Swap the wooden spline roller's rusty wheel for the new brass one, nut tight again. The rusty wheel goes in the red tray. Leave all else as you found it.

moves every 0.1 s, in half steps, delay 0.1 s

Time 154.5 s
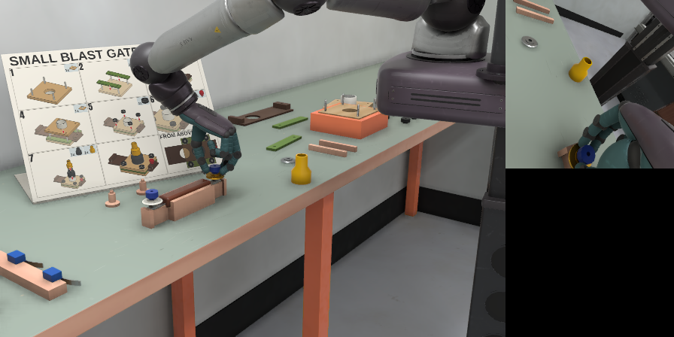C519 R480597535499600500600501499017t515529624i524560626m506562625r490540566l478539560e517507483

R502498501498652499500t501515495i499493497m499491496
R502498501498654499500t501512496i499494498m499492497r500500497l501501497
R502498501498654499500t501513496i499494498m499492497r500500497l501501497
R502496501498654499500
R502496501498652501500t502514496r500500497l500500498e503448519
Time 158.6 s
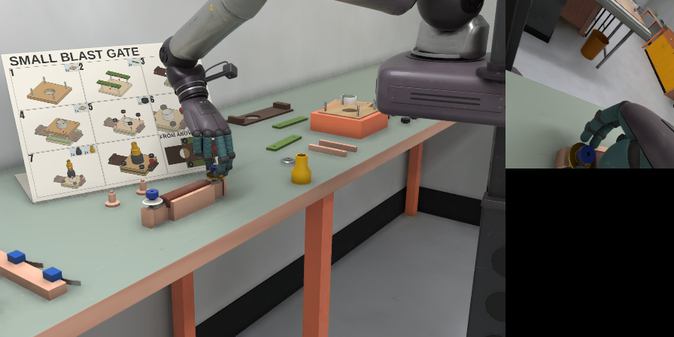C519 R481597535499600500569501428029t515525624i524568625m507569625r490540566l479539559e510503495

R502498501501346498500
R502498501501346498500
R502498501501348498500e559520407
R500498500501364498500
R502498501502388499500
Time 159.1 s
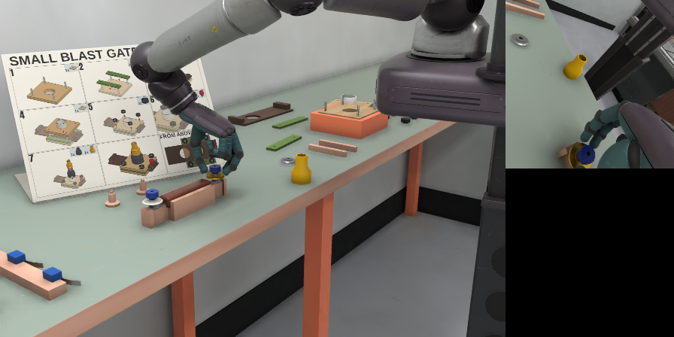C519 R481597535499600500600501510029t515525624i524568625m507569625r490540566l479539559e516507484

R502498501502426501500
hold
hold
R502498501500494500500
hold
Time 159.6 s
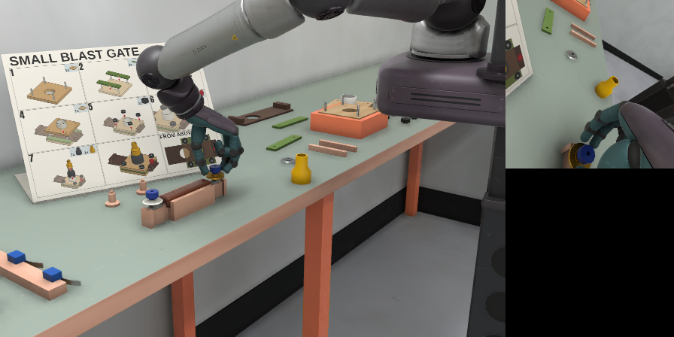C519 R480597535500600500587500549029t515525624i524568625m507569625r490540566l479539559e524508474

hold
Rt500504500i499497500m500495500
R502498501500502500500
R502498501500504500500i500497500m500495500
R502498501500510500500t500503500i500497500m500495500
R502498501499530502500t500503500i500497500m500495500
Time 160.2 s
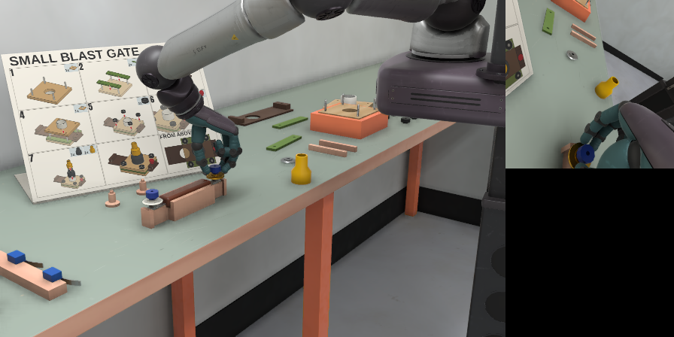C519 R480597535500600500588500548021t515529624i524565625m507563625r490540566l479539559e523508474

R504500501499558502500i500497500m500495500
R504500501499594502500t500503501i500497501m499500500
R502500501498622499500t500498500i500496500e442500579
R502500501498642499500i500495500
R502500501498652499500t502506498i499498499m500496499r500500499
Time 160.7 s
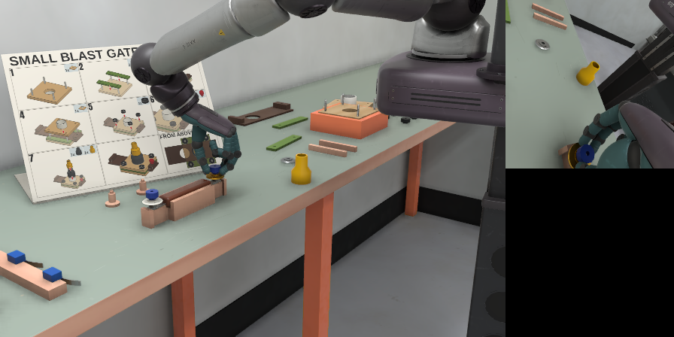C519 R480597535499600501600501501017t514530625i524561626m506561626r490540566l479539559e515508485

R502498501498656499500t502514497i499497499m500493498r500500497l500501498
R502498501498658501500t502516496i499496498m500492497l501500497
R502496501496658501500t501511497r500500497l501500497e481460553
R502498501498658501500r500500497l501500498
R502498501498656499500t500511497r500500497l500500498
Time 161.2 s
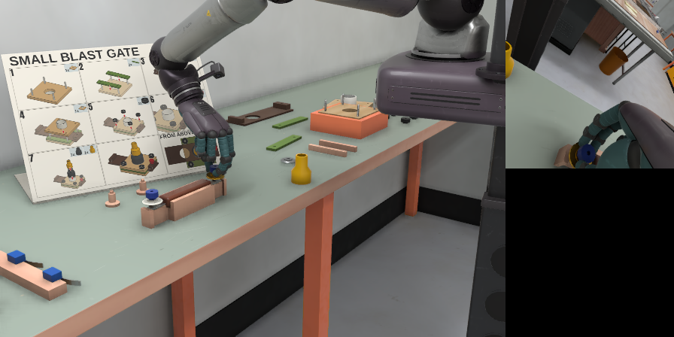C519 R480597535499600501562501421014t515531624i524560625m506560626r490540563l479539557e510503496

R502498501498652499500t501513496i499495498r500500497l500500498
R502496501498648501500t501515496i499494498m500492497r500500497l500500498e518446495
R502496501498642501500t501516495l500501498
R504496501498638501500r500501497l500501498
R504498501500632500500l500501498e539450459
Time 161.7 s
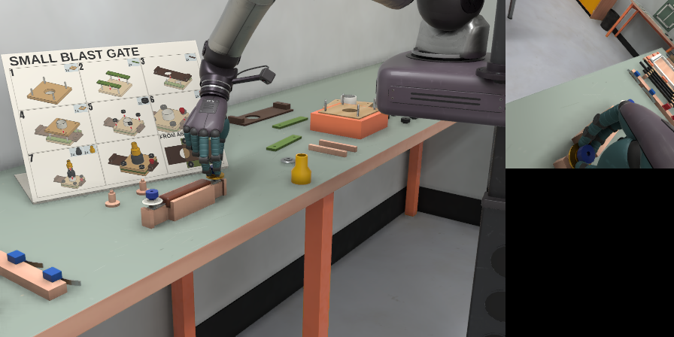C519 R480597535500600500459500409014t515531624i524559625m506560625r490540559l479540553e513491497

R504498501500626500500
R504498501500622500500e552458442
R504498501499620502500r500501499l500501499
R504498501499618502500e562464434
R504496501500608500500
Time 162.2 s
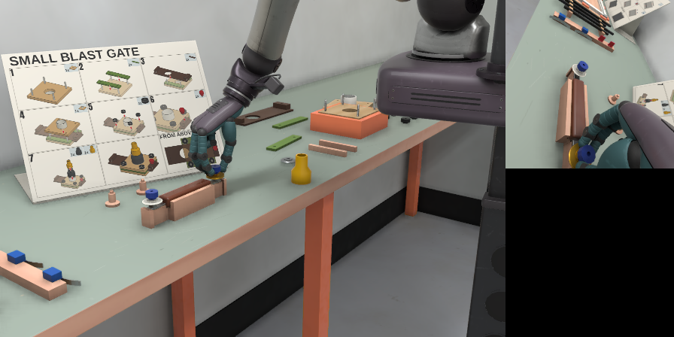C519 R480597535500600500405500469014t514531624i524559625m506560626r490541557l478541551e522482487

R504498499500596500500i499496499m499491496r499501499
R504498499502566501500
R504498499502538501500t501513496i499496499m500492496r500501499
Rt501511497i499497499
Rm500493497
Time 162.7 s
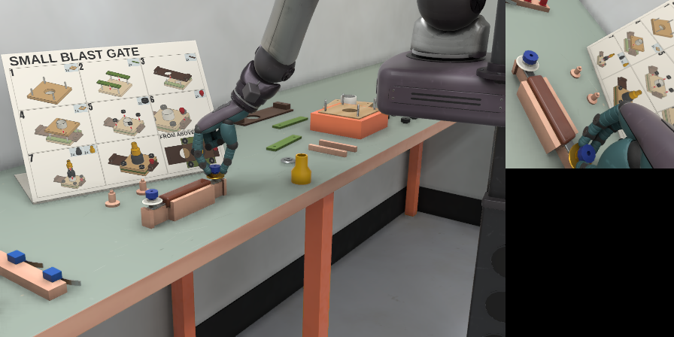C519 R481597535500600500402500519014t514531624i524560625m506560626r490543556l478541551e529478481

Rt500511497
hold
Rt500508498i499498499m500494498
R502498501500498500500t500503499i500499499m500498499
R502498501500492500500t500499500i500501500m500501500e498506499
R501498502500472500500t500497500i500503500m500503500e485512508
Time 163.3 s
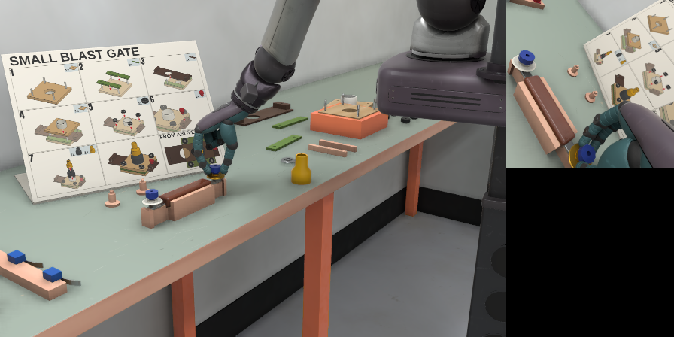C519 R481597535500600500402500520015t514531624i524560625m506561626r490543556l478541551e529478481

R501498502500446500500t500495500i500505500m500505500
R501498502500418500500t501494500i500507500m500508499r500498504l500499504e454526539
R502498501500400500500t501497500m500506499r500499503l500499503
R504500501500388500500m500503500r500498507l501498506e440540558
R504500501498382499500r500499504l500500503
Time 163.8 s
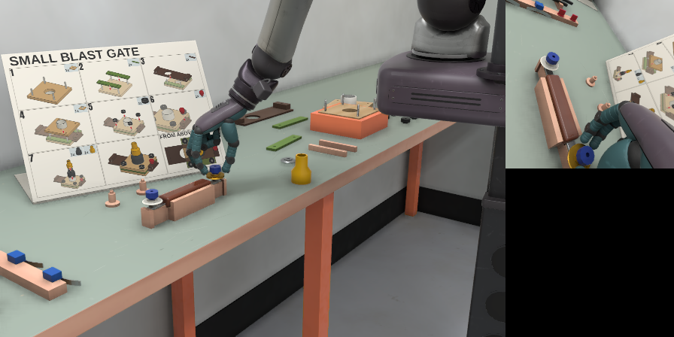C519 R480597535500600501403500477030t515524624i524568625m506569625r490541559l478540554e521483487

R506498502498376499500l500500503e445548557
R506498502498372499500r500500502l500500502
R506498502498366499500r500500502
R505498504500362500500r500500502e465554536
R505498504500356500500r500500502l501500501
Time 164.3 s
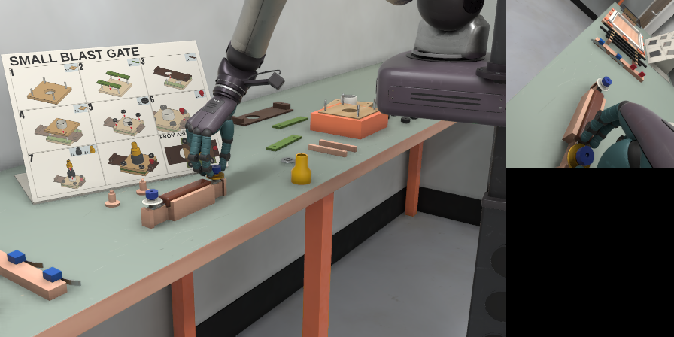C519 R480597535499600501443500418029t515525624i524569625m506569626r490540564l478540558e514490495

R505498504501350498500e478562511
R504498501501346498500
R503498503501344498500l500499501
R503500503501342498500e502556471
R501498502501342498500
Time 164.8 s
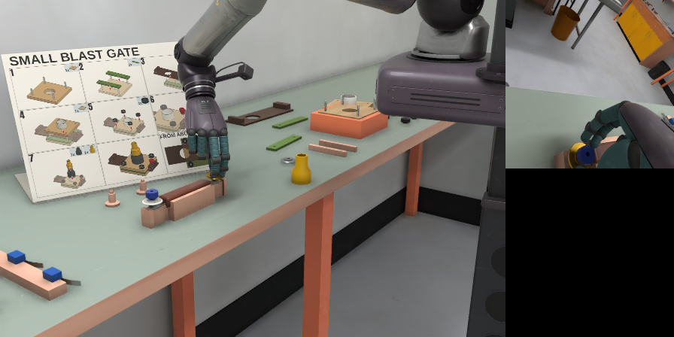C519 R480597535499600501546501411029t515525624i524569625m506569626r490540566l479539559e510502496

R502498501501342498500
R502498501501342498500
R502498499501340498500e553530409
R502498501501344498500
R502498501501362498500
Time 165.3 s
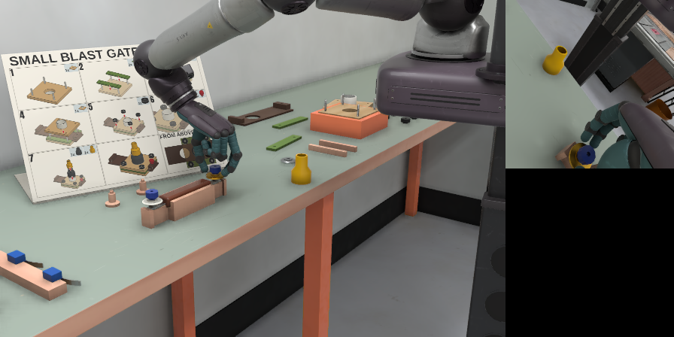C519 R480597535499600500600501495029t515525624i524569625m506569626r490540566l479539560e517509482

R502498501500386500500
R502498501502424501500
hold
hold
R502498501
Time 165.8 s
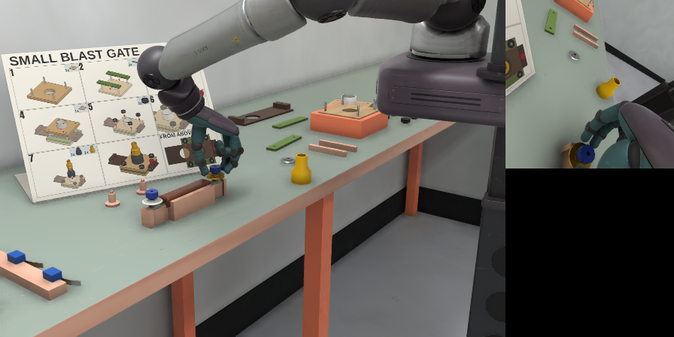C519 R480597535500600500584500554029t515525624i524569625m506569626r490540566l479539560e525509472

hold
hold
Rt500505500i500496500m500494499
hold
R504498501500504500500m500495500
R504498501500510500500t500504500i500496500m500496500
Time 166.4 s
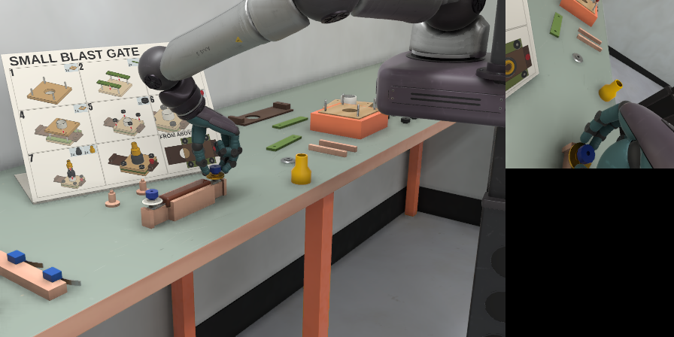C519 R480597535500600500584500554023t515528624i524566625m506565625r490540566l479539560e525509472

R502498501498532499500t500504500m500496500
R502498501498556499500t500499500i500496500m500495500
R502498501498590499500i500496500m499500500
R502498501500616500500
R502498501500634500500t500502500i500501500m500498499e441494585
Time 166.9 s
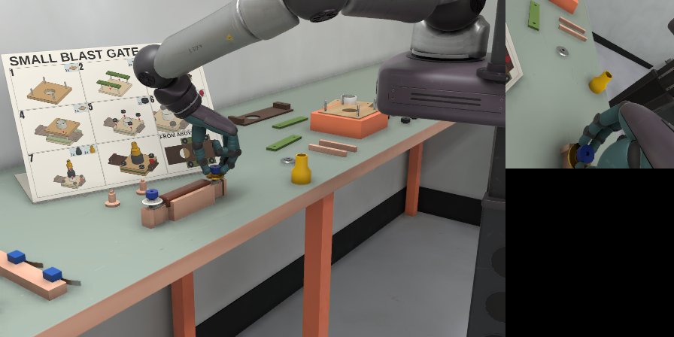C519 R481597535500600500594500533018t515529624i524561625m506561626r490540566l479539560e521509477

R502498501500644500500t501510498i499497499m500494498r500500499l500501499
R502498501498646501500t502518494i498493497m500490496r500500497l501500497
R502498501498648501500t502519494i498491497m500490496
R502498501498648501500t501514496i498493498m500492497r500500497l501501497e476468558
R502496501498648499500m500492497r500500497l501501497
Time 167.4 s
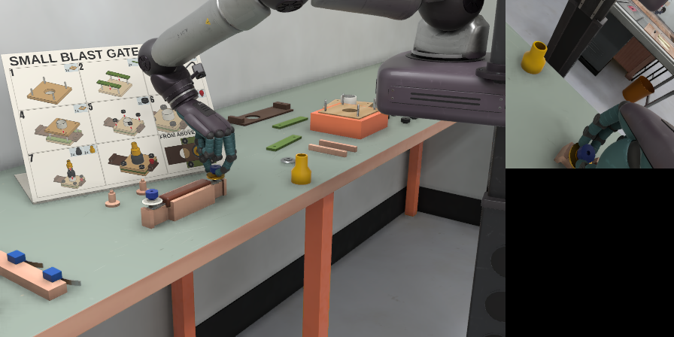C519 R480597535499600501584501445013t516533624i524560625m506560625r490540563l479539557e511506492

R502498501498648499500t501514495
R502496501498646501500t501516494i499492497m500491496r500500497l500500498
R502498501498644501500t501518494r500500497l500500498e510452503
R502496501498638501500t501520493i499491497m499490496l500500498
R504498501498630499500t501521493i498491497r499501498l500501498
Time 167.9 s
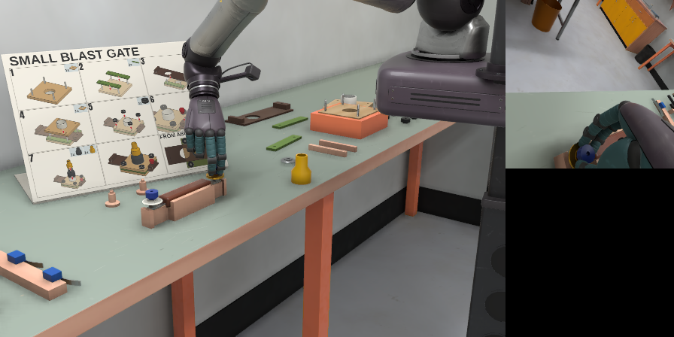C519 R480597535500600500503500400013t516532624i524560625m507559625r491540559l479540554e510497498

R504498501500622500500
R504498501500610500500l500501499e532458467
R502498501500600500500r500501499l500501499
R502498501499592502500
R502498501499588502500e537468458
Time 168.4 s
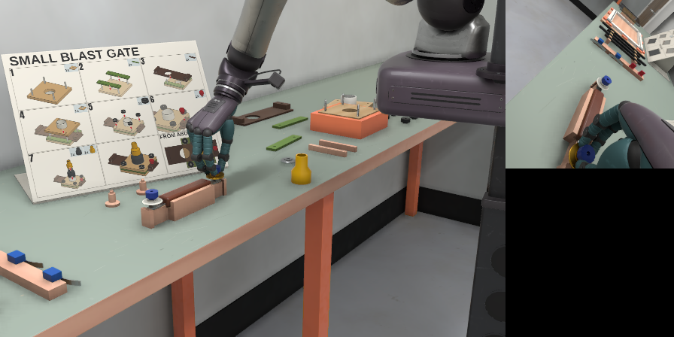C519 R480597535500600500426500433012t515532624i524559625m505559625r490541557l478541551e516487493

R502496501499586502500r500502499
R502498501500584500500e545470450
R502498501500584500500
R504498501500586500500
R504498501500586500500i498493497m500489494e551474450
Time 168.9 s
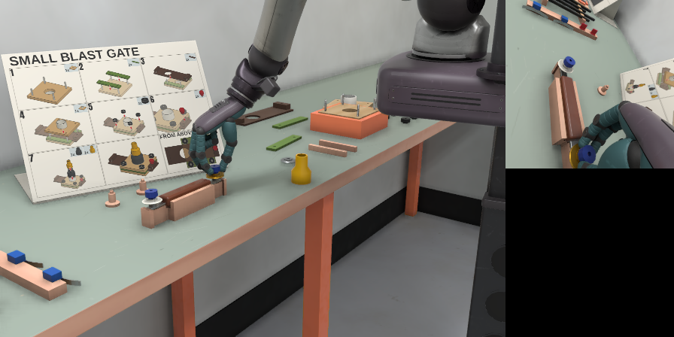C519 R480597535500600499402500483012t511532624i524559625m506560626r490543556l478542551e524482485

R504498501502582501500
R504498501502562501500t508520493m500487493
R504498501
Rt512520493
R503498503500506500500
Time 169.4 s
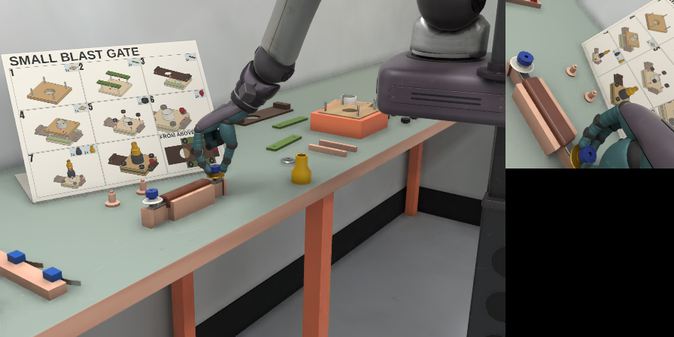C519 R480597535500600500403500524012t508533623i523558624m507561626r490543556l478542551e530479479

Rt514520493
hold
Rt511515495i499495498m499489495
Rt503505499i500498500m499496499
Rt499499500i500501500m500501500
Rt499497500i500503500m500503500
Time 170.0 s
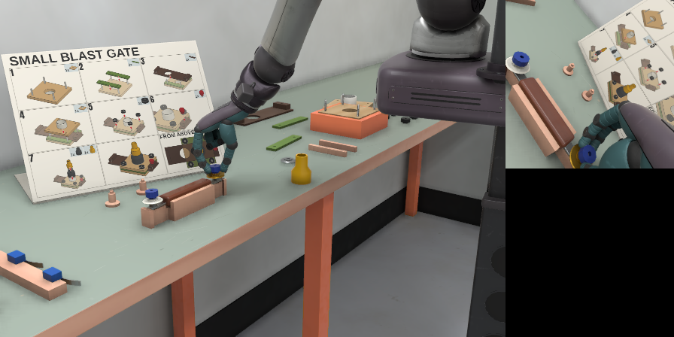C519 R480597535500600500403500526014t508532623i524559625m507562626r490543556l478542551e530478479

Rt500495500i500505500m500505500
Rt504483500i500519500m500517499r500498504l500498504
Rt505484501i500518501r500499503l500499503
Rt505488501r500498507l501498506
Rt504496500i500504500m499503500r500500504
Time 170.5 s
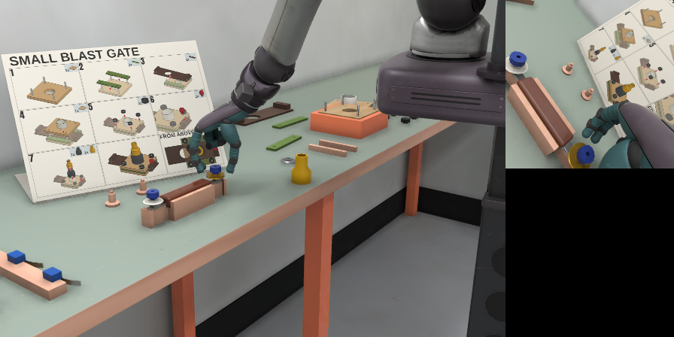C519 R480597535500600500404500526049t512515624i524579625m507579625r490542560l478540555e530478479

Rt502499500r500500504l500500503
Rr500500502l500500502
Rt501500500r500500502l500500502
hold
Rr500499501
R502496501r500499501
R502484501
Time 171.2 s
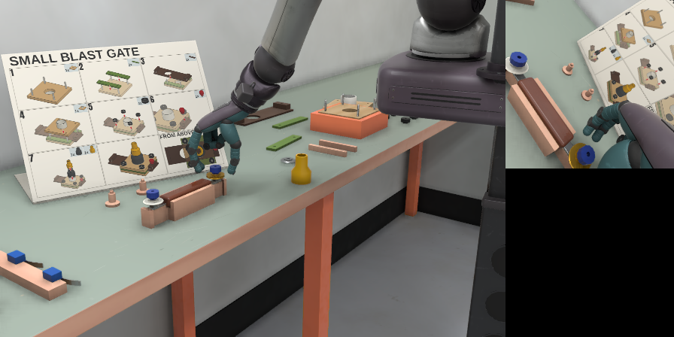C519 R480597535500600500404500526050t515514624i524579625m506579625r490541565l479539559e530478479

R504468501
R506446500501496504500r500500501
R511428499502492509500e544446500
R523422498507482521500e552476471
R534426499509472534500e546512446
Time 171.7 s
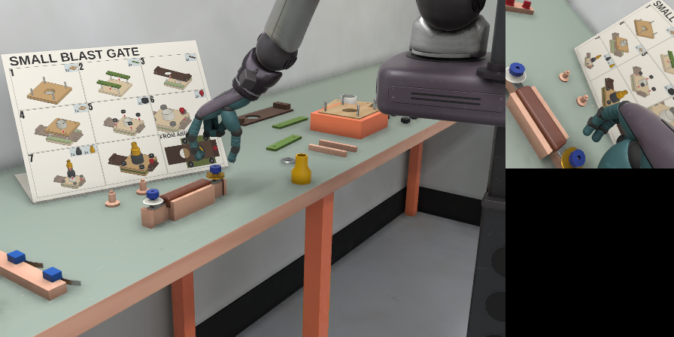C519 R481587535496600501403496523050t515514624i524579625m506579625r490540566l479539559e536471480

R544432500513464543500e535546435
R546434500513460549500e517564440
R545434502515458552500e496574455
R545436502515458552500e477580473
R545438502515458552500
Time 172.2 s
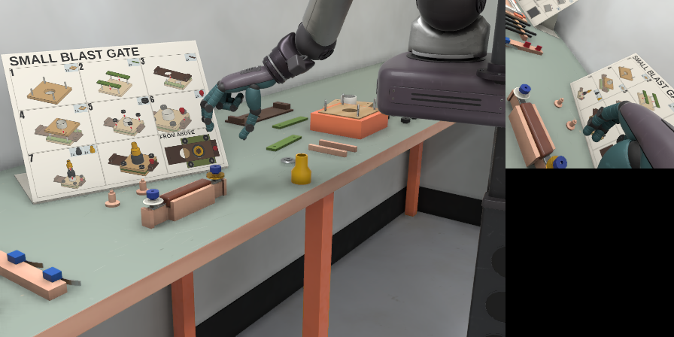C519 R488575535466594504406466498050t515514624i524579625m506579625r490540566l479539559e539481470

R543444502514462547500
R537454502512468539500
R528466504508476529500
R518480503
R510490503501492511500
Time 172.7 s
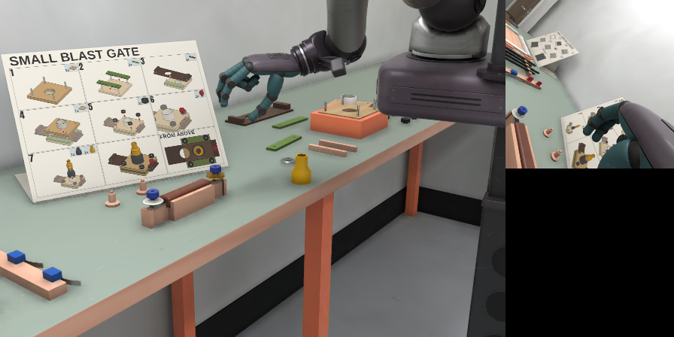C519 R493566535444583502419446477050t515514624i524579625m506579625r490540566l479539559e531493471

hold
hold
hold
hold
hold
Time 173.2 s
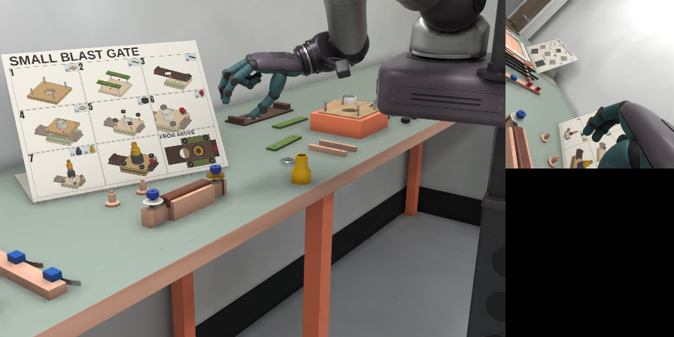C519 R493566535442582501421444476050t515514624i524579625m506579625r490540566l479539559e529494472

hold
hold
hold
hold
hold
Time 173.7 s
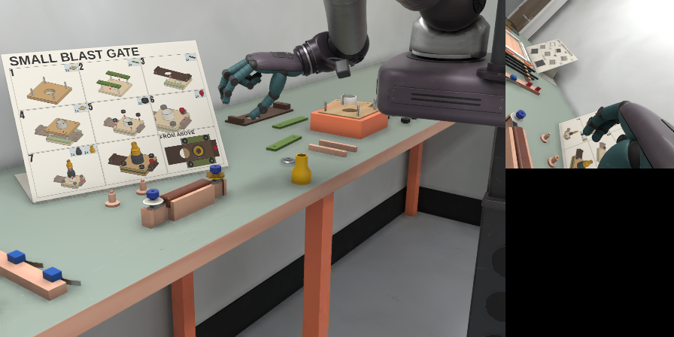C519 R493566535442582501421444476050t515514624i524579625m506579625r490540566l479539559e529494472

done
